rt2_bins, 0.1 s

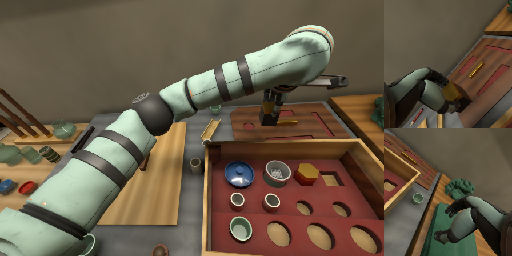R 520 -362 172, 0 -1 -100, 100 0 0, 46, tips 13 10 104, 18 69 105, 3 69 105. L 641 17 170, -1 0 -100, -95 -30 1, 35, tips 13 -15 104, 17 -63 105, 3 -63 105. Base. Head 25 28. Camera 235 38 465, 62 38 -69, 41 -90 -13

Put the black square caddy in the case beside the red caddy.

0 128 128 128 128 128 128 110 128 128 128 128 128 128 128 128 128 120 109 131 127 128 129 190 128 128 128 128 128 128 128 128 128 128 128 128 128 128
